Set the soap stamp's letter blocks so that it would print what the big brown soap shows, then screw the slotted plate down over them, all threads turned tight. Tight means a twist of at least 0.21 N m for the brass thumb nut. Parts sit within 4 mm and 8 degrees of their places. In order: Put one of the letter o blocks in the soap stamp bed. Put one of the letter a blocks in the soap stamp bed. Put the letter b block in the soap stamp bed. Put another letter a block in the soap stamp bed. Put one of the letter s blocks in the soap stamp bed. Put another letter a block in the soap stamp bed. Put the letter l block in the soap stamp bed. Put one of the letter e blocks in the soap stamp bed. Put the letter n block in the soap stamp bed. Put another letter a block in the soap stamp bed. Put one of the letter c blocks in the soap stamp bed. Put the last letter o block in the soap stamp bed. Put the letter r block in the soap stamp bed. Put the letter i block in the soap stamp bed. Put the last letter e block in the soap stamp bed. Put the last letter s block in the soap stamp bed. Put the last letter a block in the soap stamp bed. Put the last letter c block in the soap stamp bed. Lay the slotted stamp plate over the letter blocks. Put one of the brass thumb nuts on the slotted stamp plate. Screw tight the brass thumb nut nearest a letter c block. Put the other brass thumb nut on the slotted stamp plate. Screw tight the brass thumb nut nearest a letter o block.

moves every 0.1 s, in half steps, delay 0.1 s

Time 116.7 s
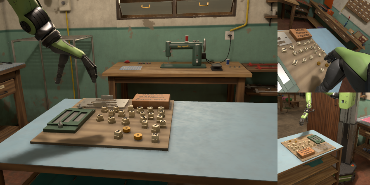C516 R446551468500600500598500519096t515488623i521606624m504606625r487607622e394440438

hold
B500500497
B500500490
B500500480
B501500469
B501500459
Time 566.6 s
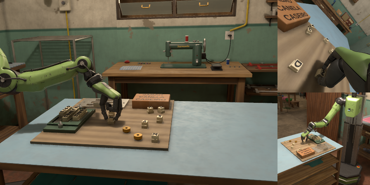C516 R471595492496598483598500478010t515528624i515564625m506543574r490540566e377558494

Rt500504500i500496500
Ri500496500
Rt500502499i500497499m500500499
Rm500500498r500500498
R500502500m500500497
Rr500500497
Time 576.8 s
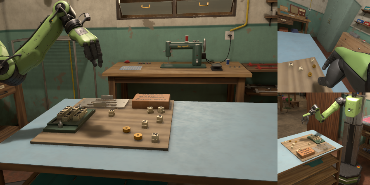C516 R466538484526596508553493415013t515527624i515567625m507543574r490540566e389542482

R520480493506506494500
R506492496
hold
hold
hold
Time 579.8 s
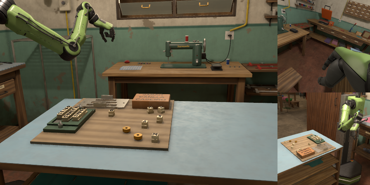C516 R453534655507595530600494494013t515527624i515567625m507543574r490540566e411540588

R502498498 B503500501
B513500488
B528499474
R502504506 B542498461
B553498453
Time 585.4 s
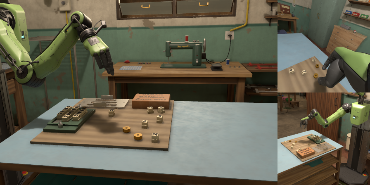C516 R476552491531595506541493409013t515527624i515567625m507543574r490540566e394555508

R580560546496464496500
R584562550496464496500
R587564552496466496500
R589564552496468496500
R589564552496470494500
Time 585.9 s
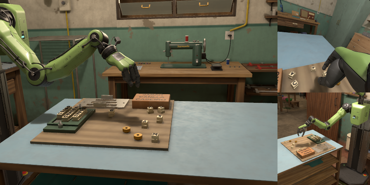C516 R499568504529595513567489426013t515527624i515567625m507543574r490540566e400557521

R584562550496472494500
R576556546498478494500
R566548539498482496500
R547540528498486496500
R531534519
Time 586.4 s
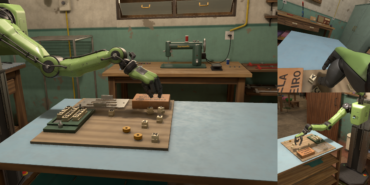C516 R517583516529594516579485441013t515527624i515567625m507543574r490540566e410549531

R514520509500496498500
R504506502
hold
hold
hold
R508520502500498500500
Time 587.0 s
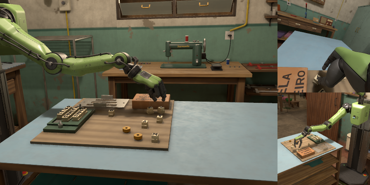C516 R519585517530594516580484443013t515527624i515567625m507543574r490540566e411547532

R512542503
R510548504500498500500
R506540502500498500500
R500522502
R500506500
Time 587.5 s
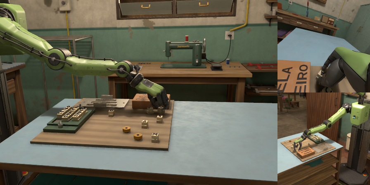C516 R521595517529594517582485444013t515527624i515567625m507543574r490540566e414543533

hold
hold
Rt500504500i500496500
Ri500495500
Rt500504500i500495500
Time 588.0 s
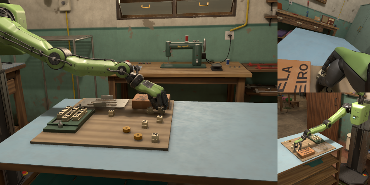C516 R521595517530594517582485444010t515529624i515564626m507543574r490540566e414543533

Rt500499500i500499500
Rt501502499i501497499m500500499r500500499
Rm500500498r500500498
Rt500504499i500497499
Rm500500498r500501498
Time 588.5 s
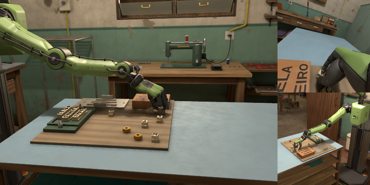C516 R521595517529594517582485444009t515529624i516563625m507543572r490540564e414543533

hold
R500496502
R500476500t501503500
R496454498500502500500
R477444489500506500500
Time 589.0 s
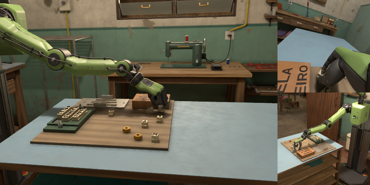C516 R521590517530594517581484444009t515530624i515563625m507543571r490541563e413544533

R455450480500510500500
R428468467500514500500
R408486458500518500500
R396498451500522500500
R392500451500524500500
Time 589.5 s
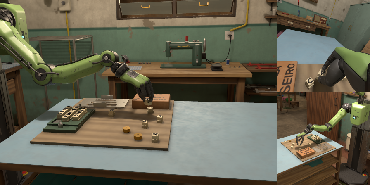C516 R501583508532594512572484433009t515530624i515563625m507543571r490541563e396562524

R387500449500524500500
R387500449500526500500
R387500449500530502500
R389502449500532502500
R391502449500534500500
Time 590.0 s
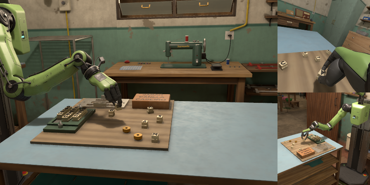C516 R471583494534594504553484417009t515530624i515563625m507543571r490541563e372569507

R396502451500534500500
R418520460500524502500
R451546476
R479558489500498502500
R494552494500492500500
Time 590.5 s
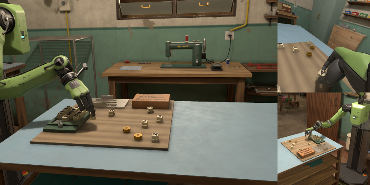C516 R453591486534594499540485410009t515530624i515563625m507543571r490541563e355567497

R500534498500492500500
hold
hold
Rt500503499m500500499
Rt500501500i500499500
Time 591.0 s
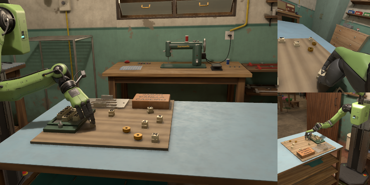C516 R453595485534594500543484411008t515530624i515563625m507543571r490541563e353568497

Rt500499500i500501500m500500501
Rt500498500i500502500m500500501
Rt500497500i500503500
Rt500497500i500503500
Rr500500501
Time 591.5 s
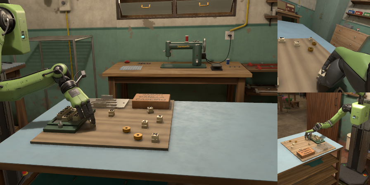C516 R453595485534594500543485411014t515527624i515566625m507543571r490541563e353568497

Rm500500502r500499502
Ri500501500
Rm499500502r500499502
hold
R500496500r500500501
R500490500498500500500
R504482502493494514500
R508480504484486539500
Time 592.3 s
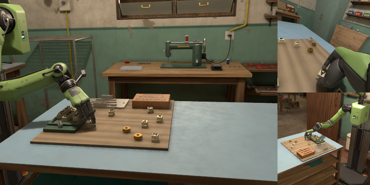C516 R453593485531595498545484412015t515526624i515568625m506543574r490540566e355568497

R510484506479470553500
R510490506473452557500
R506496506469438554500
R502500506464428546500
R500502508462424538500
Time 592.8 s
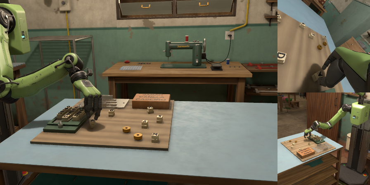C516 R454591486490596475583494445015t515526624i515568625m506543574r490540566e368569504

R500502510457424530500
R500502508467442520500
R500502504484472509500
hold
hold
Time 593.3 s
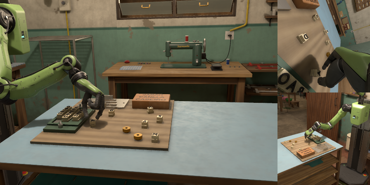C516 R454591486491586450599500483015t515526624i515568625m506543574r490540566e365570504

R498500500498498500500
R496502502488480501500
R496504504474460499500
R496508504468450498500
R494512504468452498500
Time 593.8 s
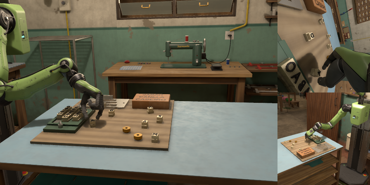C516 R454591486505578437600499507015t515526624i515568625m506543574r490540566e358571502

R496520502478464497500
R498524502488478497500
R500518502496490498500
hold
hold
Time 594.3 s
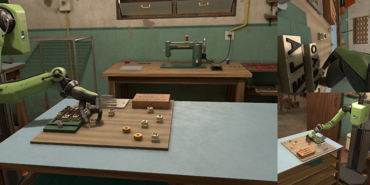C516 R454595486519570431596500526015t515526624i515568625m506543574r490540566e351571500

hold
Rt501505500i500495500
hold
Rt500505500i500495500
Rt500504500i500494500
Rt500501500i500498500
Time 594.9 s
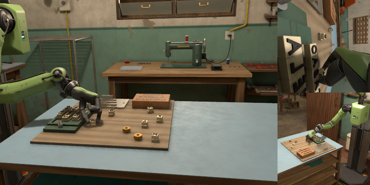C516 R454595486519570431597500526008t515531625i515563626m506543574r490540566e351571500

Rt500502499i500497499m500500499r500500499
Rm500500498r500500498
Rt500506499i500495499m500500497
Rr500501498
hold
hold
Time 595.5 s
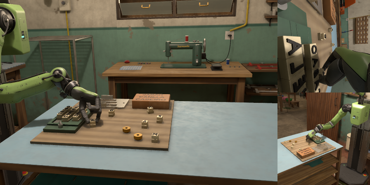C516 R454595486519570431597500526007t515531625i515562626m506544571r490541563e351571500

R502500498512520503500
R506500496526540505500
R508498498532550504500
R506498496532550500500
R504498494532550496500
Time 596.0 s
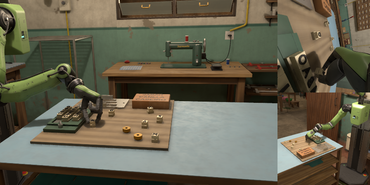C516 R454595486499582443600500498007t514531625i515562626m506544571r490541563e361571504

R504498492530552495500
R502498492530552493500
R502498494528552491500
R500498494525552489500t503504499m500500499r500500499
R500498494523552485500
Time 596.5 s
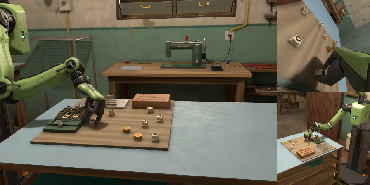C516 R454595486485595472588500452007t514531625i515562626m506544571r490541563e370569506

R498500494521552483500
R498500494519552481500
R496500494519552479500
R496500494517552475500
R494500496515550471500
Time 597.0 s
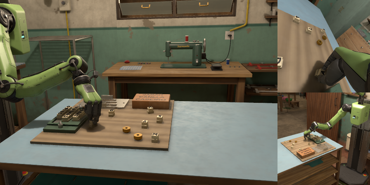C516 R454595485495600496556500417008t515531625i515562626m506544570r490541562e371568505

R494500498515548469500
R492502498514546463500
R492502498512538461500t500505499
R494500498507522476500
R498500500504508492500
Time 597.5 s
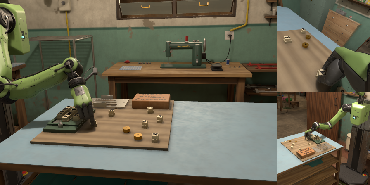C516 R454595485526597505519500402007t516531625i515562626m506544570r490541562e364569502

hold
R502500502500500500500
Rt500503499i501497499
R500500500t500501500i500499500
Rt500499500i500501500
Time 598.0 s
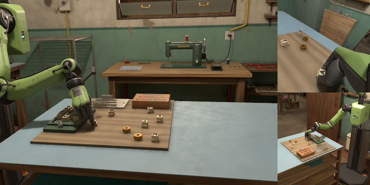C516 R454595485527596505518500402008t515530625i515562626m506544570r490541562e364569502

Rt500498500i499502500
Rt500497500i499503500
Rt500496500i499505500
Ri500505500m500500502r500500502
Ri500503499r500499503
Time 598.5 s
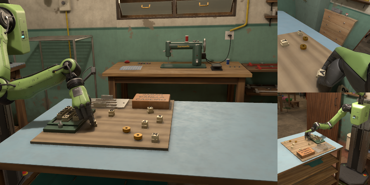C516 R454595485527596505518500402014t515526625i515566626m506544570r490541562e364569502

Rm500500502
Rm500500502r500500502
Rm500500502r500500501
Rt500500499
hold
R500492500
R500486500498498502500i500499500
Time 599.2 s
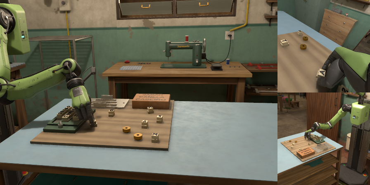C516 R454595485527596505518500402016t515525624i515568625m506544574r490540566e364569502

R504480502495486516500
R508478502490472533500
R508484504484454541500
R508494504480438543500
R506498504476430541500
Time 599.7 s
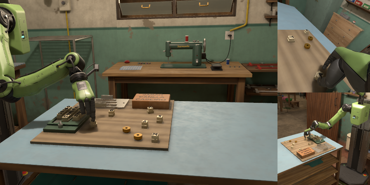C516 R454591485503600500543498410016t515525624i515568625m506544574r490540566e372567504

R504498506474426535500
R502500508469424529500
R500502510467424526500
R498504510463426520500
R498502510463430514500
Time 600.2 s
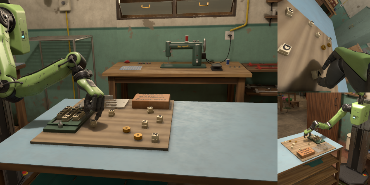C516 R454591486485593467590500457016t515525624i515568625m506544574r490540566e369569505

R498502506474456507500
R500500502490484502500
hold
hold
R498504504488480503500
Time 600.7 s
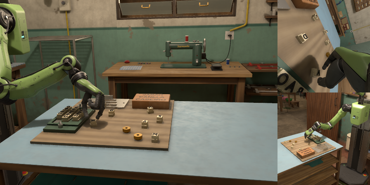C516 R454591486492586450599500483016t515525624i515568625m506544574r490540566e365570504

R496506506474458503500
R496508506466448500500
R496512506468450498500
R496520504478462497500
R498526502488476497500
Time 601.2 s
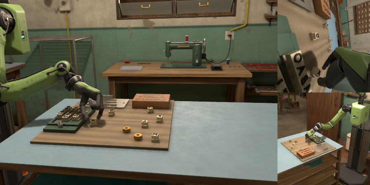C516 R454592486513572432598500520016t515525624i515568625m506544574r490540566e353571501

R500520502
R500508502498496500500
R500500502500500500500
hold
R500500500
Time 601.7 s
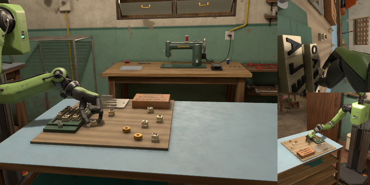C516 R455595486519570431596500527016t515525624i515568625m506544574r490540566e351571501

Rt500503500i500496500
hold
Rt500503500i500495500
Rt499503500i500495500
Ri500495500
Rt500503500i501495500
